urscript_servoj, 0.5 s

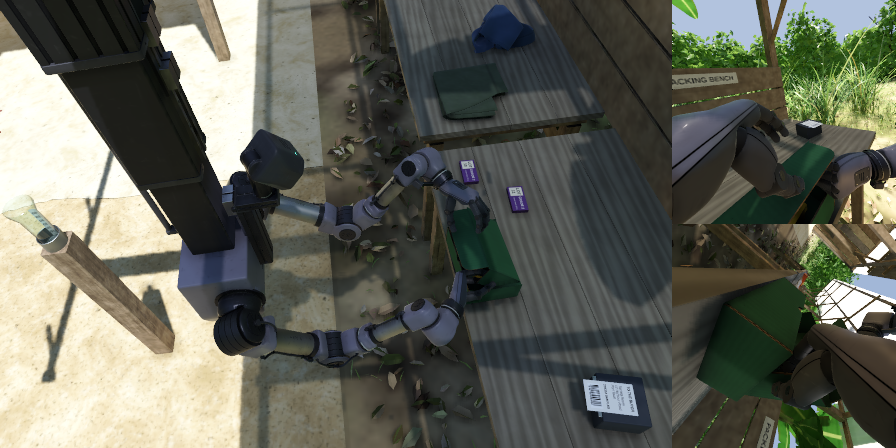R joints 30 -5 96 54 -56 -134, 717 -93 103, 99 14 0, -14 99 0, 0, tips 15 32 124, 20 46 124, 5 47 125, -11 48 122, -28 49 109. L joints 56 -9 88 44 -88 0, 666 13 228, 5 -66 -75, -76 46 -45, 62, tips 15 -8 124, 24 -85 125, 5 -86 125, -14 -86 122, -36 -86 109. Torso joints 261. Base. Camera 343 -723 1346, -3 59 -81, 99 -10 -11
servoj([0.5304, -0.0925, 1.6737, 0.9478, -0.9709, -2.3459]) # right
rq_move(255) # right
set_thumb([0.015, 0.032, 0.124]) # right
set_index([0.020, 0.046, 0.124]) # right
set_middle([0.005, 0.047, 0.125]) # right
set_ring([-0.011, 0.048, 0.122]) # right
set_little([-0.028, 0.049, 0.109]) # right
servoj([0.9800, -0.1597, 1.5273, 0.7759, -1.5368, 0.0074]) # left
rq_move(91) # left
set_thumb([0.015, -0.008, 0.124]) # left
set_index([0.024, -0.085, 0.125]) # left
set_middle([0.005, -0.086, 0.125]) # left
set_ring([-0.014, -0.086, 0.122]) # left
set_little([-0.036, -0.086, 0.109]) # left
set_torso([0.261])
set_base([0.000, 0.000, 0.0000])

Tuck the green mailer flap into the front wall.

servoj([0.5311, -0.0917, 1.6702, 0.9494, -0.9717, -2.3441]) # right
set_thumb([0.019, 0.045, 0.121]) # right
set_index([0.020, 0.041, 0.122]) # right
set_middle([0.005, 0.043, 0.123]) # right
set_ring([-0.011, 0.047, 0.122]) # right
set_little([-0.029, 0.049, 0.109]) # right
servoj([0.9783, -0.1667, 1.4192, 0.7967, -1.4647, 0.0671]) # left
rq_move(90) # left
set_middle([0.005, -0.085, 0.125]) # left
set_ring([-0.015, -0.085, 0.122]) # left
set_base([0.000, 0.000, -0.0001])
